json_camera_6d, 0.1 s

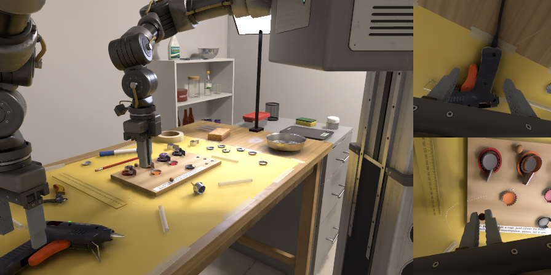R -164 65 803, 0 96 28, 35 -27 90, 11. L -310 159 501, 0 96 28, -90 -12 42, 75. Base. Camera 357, 0 -96 -28
{"right": {"position": [-0.164, 0.065, 0.803], "rotation": [-0.937, -0.095, 0.335, 0.348, -0.265, 0.899], "gripper": 0.011}, "left": {"position": [-0.310, 0.159, 0.501], "rotation": [-0.439, 0.248, -0.864, -0.898, -0.120, 0.422], "gripper": 0.075}, "base": [0.000, 0.000, 0.000]}

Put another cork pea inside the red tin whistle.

{"right": {"position": [-0.202, 0.055, 0.836], "rotation": [-0.937, -0.094, 0.336, 0.349, -0.264, 0.899], "gripper": 0.010}, "left": {"position": [-0.310, 0.159, 0.501], "rotation": [-0.439, 0.247, -0.864, -0.898, -0.120, 0.423], "gripper": 0.075}, "base": [0.000, 0.000, 0.000]}
